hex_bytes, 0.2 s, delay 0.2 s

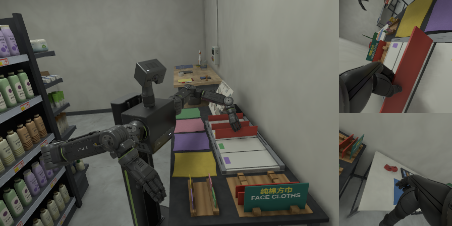R -107 465 532, 0 100 0, 86 0 -51, 81, tips 13 -10 103, 18 89 104, 3 90 105, -11 90 102, -24 88 86. L 393 690 1323, 35 93 -10, 27 0 96, 0, tips 13 -34 105, 18 -47 106, 3 -45 105, -10 -42 102, -24 -42 92. Base. Camera 782, -4 37 93, 100 10 0

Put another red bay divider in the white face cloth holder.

8008008008008008000008008008008008008008008008008008008008008008008247FE84B7FB808802FFF800800800800800800800800800800800800800800800800800800
